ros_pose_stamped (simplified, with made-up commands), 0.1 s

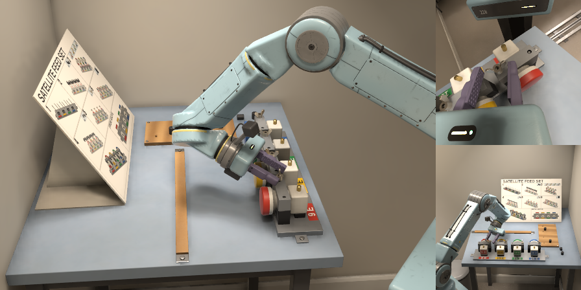R 470 126 88, -89 -23 -38, -25 97 -1, 40. Base. Camera -3 929 692, 53 -69 -49, -80 -61 -1
pose: {position: {x: 0.4701, y: 0.1265, z: 0.0882}, orientation: {x: 0.101, y: -0.826, z: 0.072, w: 0.550}}
gripper: {position: 0.0405}
base: {forward: 0.0000, left: 0.0000, turn_left: 0.000}

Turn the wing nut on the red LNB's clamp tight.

pose: {position: {x: 0.4690, y: 0.1268, z: 0.0923}, orientation: {x: 0.107, y: -0.877, z: 0.061, w: 0.464}}
base: {forward: 0.0000, left: 0.0001, turn_left: 0.000}
